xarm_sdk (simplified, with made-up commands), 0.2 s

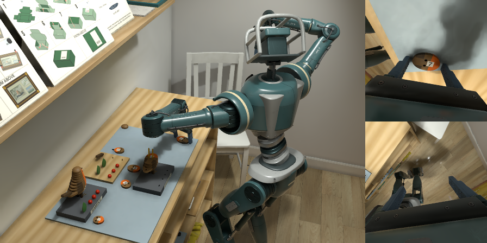R 287 -302 1187, 0 0 -100, 0 -100 0, 110. L 349 197 873, 4 -20 -98, 98 18 0, 80. Base. Camera -827 1312 1979, 62 -58 -53, -68 -74 2
right.set_servo_cartesian([287.1, -301.7, 1187.2, -180.0, 0.0, 0.0])
right.set_gripper_position(850)
left.set_servo_cartesian([349.5, 196.8, 873.0, 179.8, 11.7, 100.5])
left.set_gripper_position(618)
base.move(0.0, 0.0, 0.0)

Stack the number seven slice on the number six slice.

right.set_servo_cartesian([287.1, -301.8, 1187.2, -180.0, 0.0, 0.0])
left.set_servo_cartesian([349.4, 196.9, 873.0, 179.9, 12.0, 100.6])
base.move(0.1, 0.0, 0.0)
